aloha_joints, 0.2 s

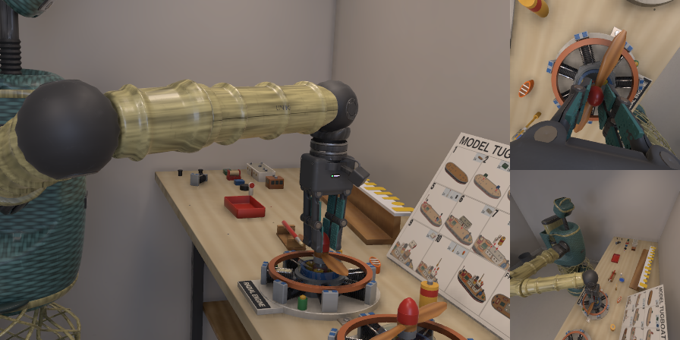R joints 142 68 46 113 -71 -89 -65, 625 -429 106, -1 1 -100, -98 -22 0, 24. Torso joints 393. Camera 287 -1454 457, 20 96 -21, 98 -20 4
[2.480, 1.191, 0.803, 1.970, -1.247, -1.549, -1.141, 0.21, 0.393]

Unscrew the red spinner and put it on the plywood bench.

[2.468, 1.199, 0.819, 1.972, -1.258, -1.554, -1.593, 0.17, 0.393]
